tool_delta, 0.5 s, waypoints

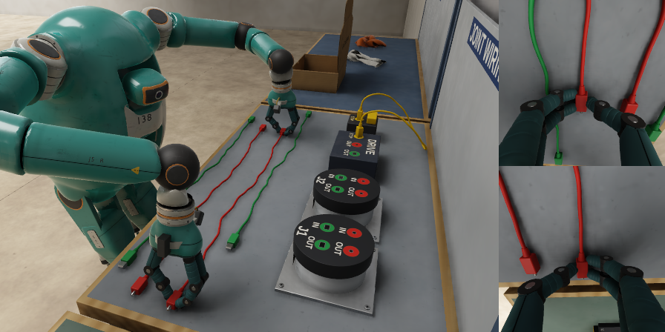R -131 520 468, -8 98 -17, 94 1 -33, 11, tips 0 -14 143, 12 14 145, -12 14 145. L 106 522 1159, 7 99 14, -94 2 33, 11, tips 0 13 143, 12 -15 145, -12 -14 146. Base. Camera 539, 0 49 87, 100 1 0

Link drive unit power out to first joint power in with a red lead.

R501513418505504525489t500523488i500480491m500480491 L502487421500502476489t500476488i500521491m500522490 B500500500
